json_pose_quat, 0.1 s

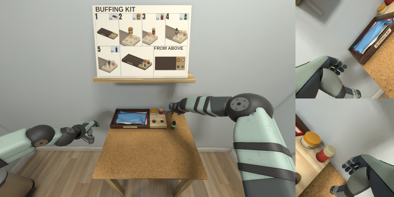R 664 -174 95, 16 -1 -99, 99 0 16, 50, tips 12 8 105, 17 70 105, 3 71 106, -11 71 102. L 476 309 123, 18 -1 -98, -98 1 -18, 60, tips 13 -3 105, 18 -75 106, 3 -75 106, -11 -75 102. Base. Head 0 38. Camera 141 1 633, 79 0 -62, 0 -100 0
{"right": {"position": [0.664, -0.174, 0.095], "rotation": [0.058, 0.707, 0.703, 0.052], "gripper": 0.050, "thumb": [0.012, 0.008, 0.105], "index": [0.017, 0.070, 0.105], "middle": [0.003, 0.071, 0.106], "ring": [-0.011, 0.071, 0.102]}, "left": {"position": [0.476, 0.309, 0.123], "rotation": [0.058, -0.699, 0.709, -0.066], "gripper": 0.060, "thumb": [0.013, -0.003, 0.105], "index": [0.018, -0.075, 0.106], "middle": [0.003, -0.075, 0.106], "ring": [-0.011, -0.075, 0.102]}, "base": [0.000, 0.000, 0.000], "head": [0.002, 0.664]}

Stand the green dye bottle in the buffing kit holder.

{"right": {"position": [0.620, -0.186, 0.098], "rotation": [0.055, 0.706, 0.704, 0.049], "thumb": [0.012, 0.007, 0.105]}, "left": {"position": [0.476, 0.310, 0.123], "rotation": [0.058, -0.700, 0.709, -0.067], "gripper": 0.059, "thumb": [0.013, -0.004, 0.105]}, "head": [-0.001, 0.666]}
